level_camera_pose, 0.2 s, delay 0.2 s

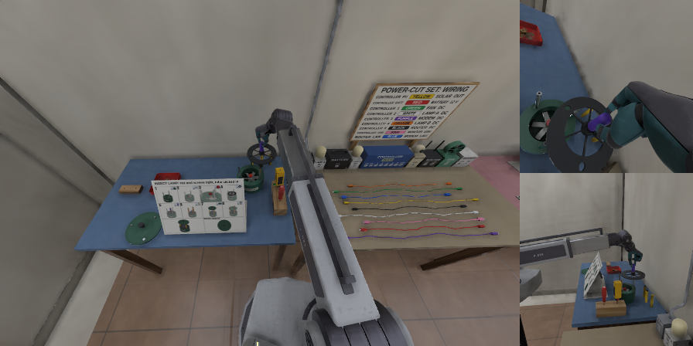R 11 594 699, 1 100 1, -60 0 80, 1, tips 15 33 121, 15 65 122, 7 32 70, -8 28 64, -17 31 56. Base. Camera 893, 0 77 64, 100 0 0
R503649425501600501440500580001t500500500i500500500m500500500r500500500l500500500 B500500500

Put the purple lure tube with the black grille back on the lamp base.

R489654416500600501439499580000t501509497i501492498r500500499l501500501
